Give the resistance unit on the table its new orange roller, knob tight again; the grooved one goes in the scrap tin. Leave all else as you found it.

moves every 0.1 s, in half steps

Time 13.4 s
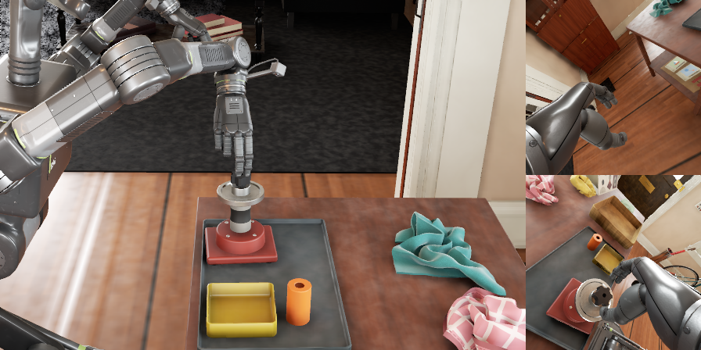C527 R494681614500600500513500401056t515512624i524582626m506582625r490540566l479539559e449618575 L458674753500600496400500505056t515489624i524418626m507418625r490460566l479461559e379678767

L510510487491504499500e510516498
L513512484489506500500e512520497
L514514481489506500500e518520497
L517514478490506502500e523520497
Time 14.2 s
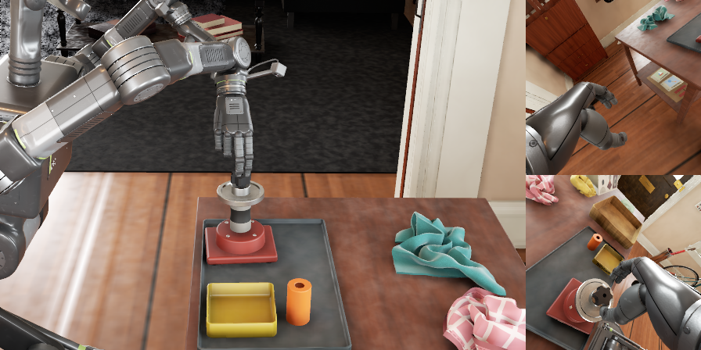C527 R494681614500600500513500401056t515512624i524582626m506582625r490540566l479539559e449618575 L465680744497598482401499514056t515489624i524418626m507418625r490460566l479461559e386685766

L527508460487510501500e534516494
L527508456489512500500e536516493
L528504453491512499500e543512493
L529502451492514501500e544512492
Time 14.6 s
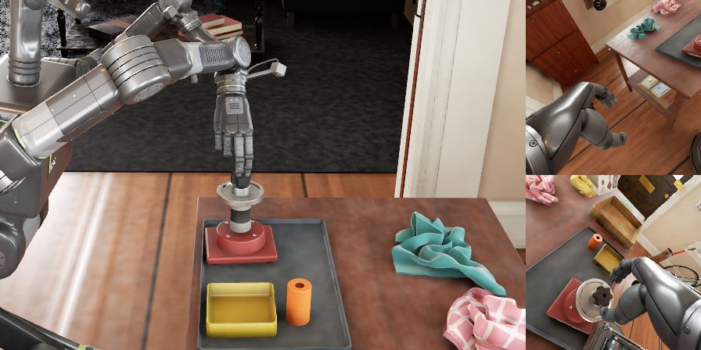C527 R494681614500600500513500401056t515512624i524582626m506582625r490540566l479539559e449618575 L471682736494597476402500521056t515489624i524418626m507418625r490460566l479461559e394687765

L528500449492514501500e546508491
L529498446494514501500e546504491
L531498441495516498500e547506489
L534498436498518496500e551504487
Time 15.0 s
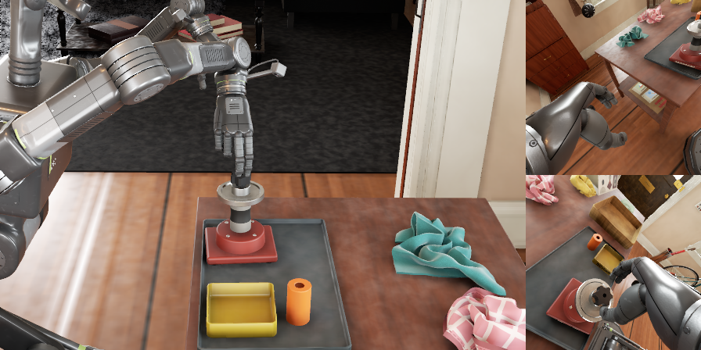C527 R494681614500600500513500401056t515512624i524582626m506582625r490540566l479539559e449618575 L477683726491596472405500531056t515489624i524418626m507418625r490460566l479461559e403688764

L533496434499518494500e553500486
L531494430501518493500
L531490430503518492500e552494484
L527488430506520493500e552486484
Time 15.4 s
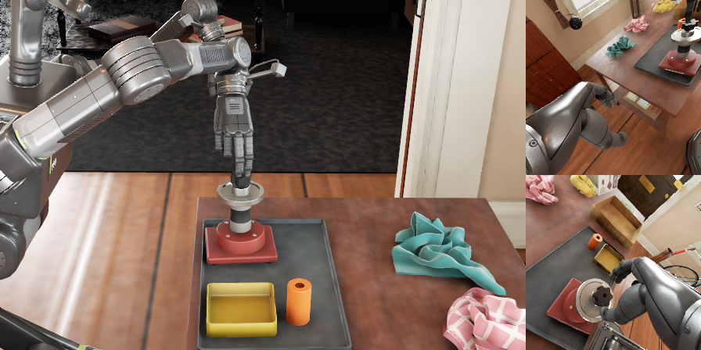C527 R494681614500600500513500401056t515512624i524582626m506582625r490540566l479539559e449618575 L483682713491596474410503543056t515489624i524418626m507418625r490460566l479461559e413687761

L523486432508520492500e548480486
L520486435508518492500e543476488
L518484440508516492500e540474487
L515484444510514493500e539474485
